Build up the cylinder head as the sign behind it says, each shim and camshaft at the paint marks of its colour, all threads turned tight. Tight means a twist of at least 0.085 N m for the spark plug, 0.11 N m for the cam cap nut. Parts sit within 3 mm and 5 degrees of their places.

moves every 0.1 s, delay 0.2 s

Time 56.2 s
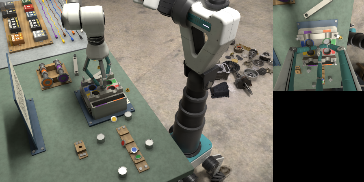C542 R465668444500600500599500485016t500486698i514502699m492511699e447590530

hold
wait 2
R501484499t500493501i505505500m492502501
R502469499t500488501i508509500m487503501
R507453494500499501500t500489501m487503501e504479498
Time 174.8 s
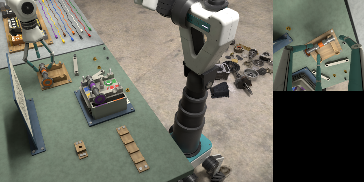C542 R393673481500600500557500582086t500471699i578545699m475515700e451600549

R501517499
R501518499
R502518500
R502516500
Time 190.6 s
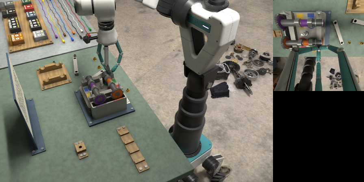C542 R473663461500600500509500600007t500491699i509505699m491506699e451592546

Rt500501500i500500501m500500501
Rt500499500i501500500m499500500
Rt500498500i501501500m499501500
Rt500497500i502501499m499501499
Rt500497500i502501500m498501500
Rt500497500i502501500m497501500
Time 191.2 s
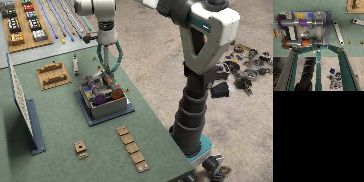C542 R473663461500600500509500600011t500490699i511506700m489507699e451592546

Rm498501500
Rt500498500m500501500
Rm501500500
R501491501i501501500
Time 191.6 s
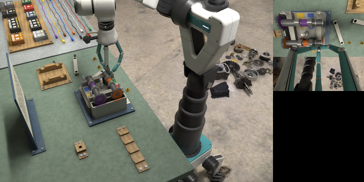C542 R473663461500600500509500600015t500487699i512507699m487508699e451592546

R500479502i502501500e505492507
R493470510500501500500t500498500
R482471524500504500500m499500500
R472481538500508500500
R465495546500511500500
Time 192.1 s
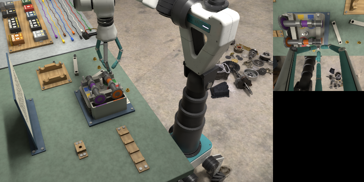C542 R472658462500600500509500600018t500485699i514508699m487508699e452590548

R463506549500514500500
R462514549501515500500
R463517550501516500500
R463518549501516501500
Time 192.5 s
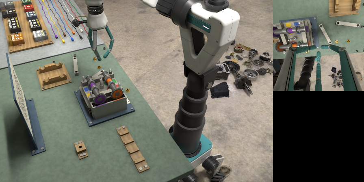C542 R461655476500600499520501598019t500484699i514508699m486508699e460595564

R463518549501515501500
R463517549501515501500
R463518549500515501500
R462518549500516501500
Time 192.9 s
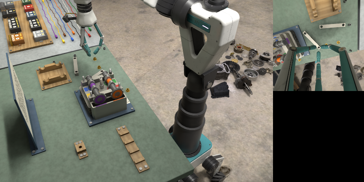C542 R448661493501600500538500593019t500484699i514508699m486508699e470604577

R462518549500516501500
R463519549501516501500
R464521547501515501500
R466525545501515501500
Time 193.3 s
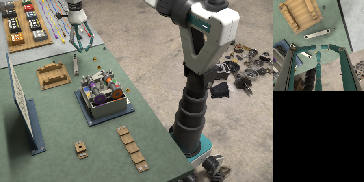C542 R435668510500600499554500584019t500484699i514508699m486508699e479609586

R471529538500513501500
R480531528500509501500
R489526517
R496515507501502501500
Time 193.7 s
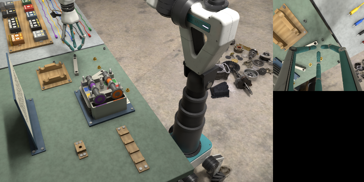C542 R423676525500600500568500573019t500484699i514508699m486508699e484611589

hold
hold
R501499499500500500500
hold
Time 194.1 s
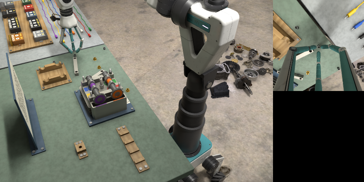C542 R419683530500600500571500570019t500484699i514508699m486508699e485612590

hold
R502501499500510500500t500499500m499500500
R502504499500518500500
R502508499500517500500
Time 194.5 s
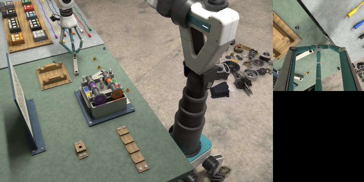C542 R419683530500600500571500570019t500484699i514508699m486508699e485612590

R502512499
R502514500
R502513500
R501509500
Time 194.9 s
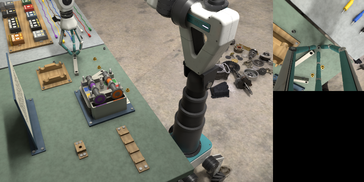C542 R420686529500600500582500557020t500483699i514508699m486508699e485612590

hold
hold
hold
hold
